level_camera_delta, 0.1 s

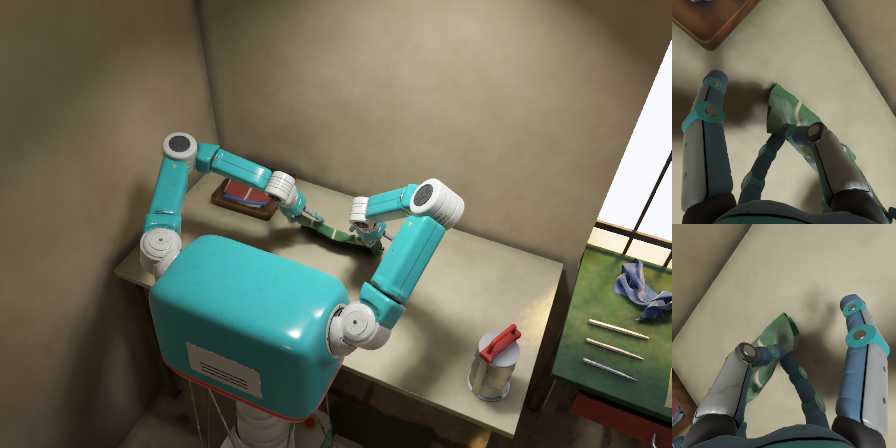R 117 1340 1281, 21 88 43, -37 47 -80, 0, tips 0 -8 121, 75 0 121, 0 4 118, -76 0 122. L -112 1342 1383, 20 88 42, 37 -47 80, 0, tips 0 3 121, 75 0 122, 0 -8 121, -76 0 121. Base. Camera 1460, 0 71 71, 100 0 0

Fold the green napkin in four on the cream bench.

R494502487500500500500t500517488i500500500m500480484r500500500 L493502487500500500500t500484488i500500499m500524482r500500500 B500500500
